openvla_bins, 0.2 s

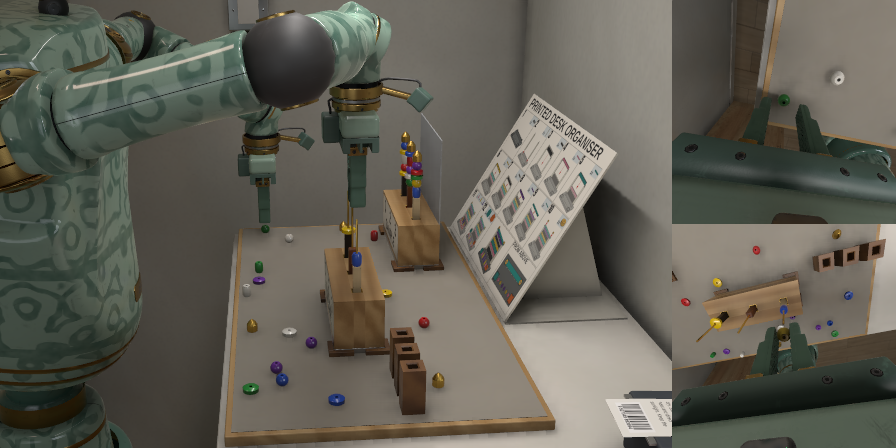R 28 -38 1215, 1 94 34, 9 34 -94, 15. L -135 -21 1703, 1 94 35, 8 34 -94, 32. Camera 1412, -1 -94 -34

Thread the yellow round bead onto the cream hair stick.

127 133 130 128 128 128 0 128 128 128 128 128 128 73
